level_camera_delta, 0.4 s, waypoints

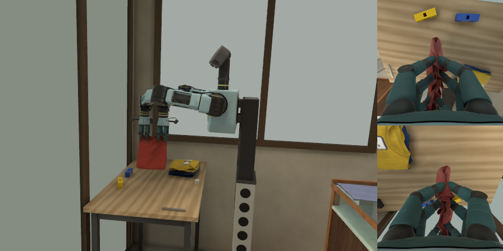R -141 370 1723, 0 100 -3, -16 -3 -99, 1, tips 18 3 129, 19 19 130, -19 18 129, -19 1 129. L -255 369 1734, 0 100 -4, 2 4 100, 0, tips 18 1 131, 19 -14 131, -19 -13 131, -19 4 132. Base. Camera 1450, 1 16 99, 100 -4 0

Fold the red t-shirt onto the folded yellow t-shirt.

R498500497500500500499t500521485i500466481m500467482r500531475 L498500497500500500500t500475483i500538475m500536476r500464471 B488488484
